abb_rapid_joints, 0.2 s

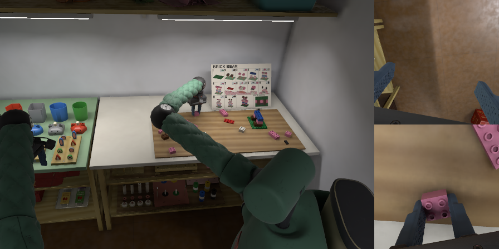R joints 99 28 96 78 -99 -82 -51, 444 -1019 31, 0 0 -100, 80 59 0, 30. L joints 113 15 -93 72 110 -99 58, 865 -52 326, 0 0 -100, 0 100 0, 110. Torso joints 454. Base. Camera 268 564 1071, 12 -81 -58, -98 -18 6
T_ROB_R: MoveAbsJ [98.8,27.8,95.7,78.3,-99.1,-82.0,-51.5], vmax, fine, tool0;
T_ROB_R: g_MoveTo 30.3;
T_ROB_L: MoveAbsJ [112.8,15.3,-93.0,71.9,109.7,-99.3,57.7], vmax, fine, tool0;
T_ROB_L: g_MoveTo 110.0;
Set_torso [453.6];
Set_base [0.0,0.0,0.0];

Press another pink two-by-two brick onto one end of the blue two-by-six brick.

T_ROB_R: MoveAbsJ [100.5,27.8,93.9,79.2,-100.3,-83.1,-51.5], vmax, fine, tool0;
T_ROB_R: g_MoveTo 0.0;
T_ROB_L: MoveAbsJ [112.8,15.3,-93.0,72.0,109.7,-99.3,57.7], vmax, fine, tool0;
